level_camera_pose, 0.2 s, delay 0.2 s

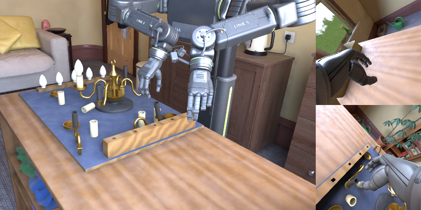R -3 354 925, 13 99 11, -72 17 -67, 36, tips 13 15 104, 20 63 105, 5 63 105, -8 34 56, -18 33 51. L 108 323 691, 1 100 0, 12 0 99, 36, tips 13 -15 105, 20 -64 106, 5 -64 105, -8 -34 56, -18 -33 50. Base. Camera 521, 2 40 92, 100 -4 0
R499588481513599511428517433036t500500500i500500500m500500500r500500500l500500500 L527581423501600500512500599036t500500500i500500500m500500500r500500500l500500500 B500500500

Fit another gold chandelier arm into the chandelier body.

R502594483518597514423523440036 L527581423501600500512500599037
